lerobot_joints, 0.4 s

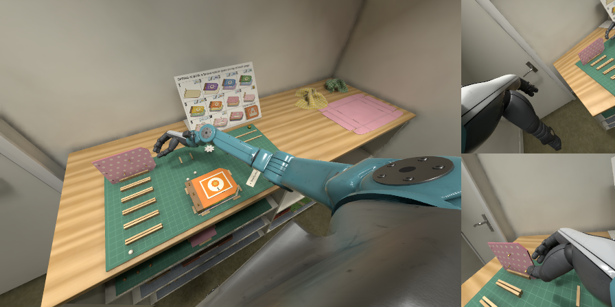R joints 44 21 -33 65 85 -35 13, 638 -87 110, 6 87 -48, 100 -3 6, 16, tips 15 31 124, 21 62 126, 4 63 125. L joints 33 84 21 121 90 -102 30, 361 417 411, 0 0 -100, -100 0 0, 96, tips 15 12 123, 21 -106 124, 4 -106 125. Torso joints 336. Base. Head -37 47. Camera 122 -48 571, 54 -41 -73, -60 -80 0
{"right_j1.pos": 43.9, "right_j2.pos": 20.5, "right_j3.pos": -32.6, "right_j4.pos": 64.8, "right_j5.pos": 85.2, "right_j6.pos": -35.2, "right_j7.pos": 13.1, "right_grip.pos": 17, "right_thumb_x.pos": 15.1, "right_thumb_y.pos": 31.1, "right_thumb_z.pos": 124.4, "right_index_x.pos": 20.7, "right_index_y.pos": 61.9, "right_index_z.pos": 125.8, "right_middle_x.pos": 4.1, "right_middle_y.pos": 62.6, "right_middle_z.pos": 125.0, "left_j1.pos": 32.7, "left_j2.pos": 84.0, "left_j3.pos": 20.9, "left_j4.pos": 121.1, "left_j5.pos": 90.4, "left_j6.pos": -102.0, "left_j7.pos": 29.6, "left_grip.pos": 100, "left_thumb_x.pos": 15.1, "left_thumb_y.pos": 12.0, "left_thumb_z.pos": 123.1, "left_index_x.pos": 21.2, "left_index_y.pos": -105.7, "left_index_z.pos": 124.2, "left_middle_x.pos": 4.1, "left_middle_y.pos": -106.2, "left_middle_z.pos": 125.3, "t1.pos": 335.8, "forward.pos": 0.0, "left.pos": 0.0, "turn_left.pos": 0.0, "pan.pos": -36.9, "tilt.pos": 47.1}

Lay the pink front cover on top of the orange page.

{"right_j1.pos": 44.4, "right_j2.pos": 18.8, "right_j3.pos": -33.0, "right_j4.pos": 63.9, "right_j5.pos": 79.7, "right_j6.pos": -30.4, "right_j7.pos": 24.0, "right_grip.pos": 17, "right_thumb_x.pos": 15.1, "right_thumb_y.pos": 31.1, "right_thumb_z.pos": 124.4, "right_index_x.pos": 20.7, "right_index_y.pos": 62.1, "right_index_z.pos": 125.8, "right_middle_x.pos": 4.1, "right_middle_y.pos": 62.7, "right_middle_z.pos": 125.1, "left_j1.pos": 32.7, "left_j2.pos": 84.1, "left_j3.pos": 20.9, "left_j4.pos": 121.1, "left_j5.pos": 90.4, "left_j6.pos": -102.0, "left_j7.pos": 29.6, "left_grip.pos": 100, "left_thumb_x.pos": 15.1, "left_thumb_y.pos": 12.0, "left_thumb_z.pos": 123.1, "left_index_x.pos": 21.2, "left_index_y.pos": -105.7, "left_index_z.pos": 124.2, "left_middle_x.pos": 4.1, "left_middle_y.pos": -106.2, "left_middle_z.pos": 125.3, "t1.pos": 335.8, "forward.pos": 0.1, "left.pos": 0.1, "turn_left.pos": 0.0, "pan.pos": -36.9, "tilt.pos": 47.1}
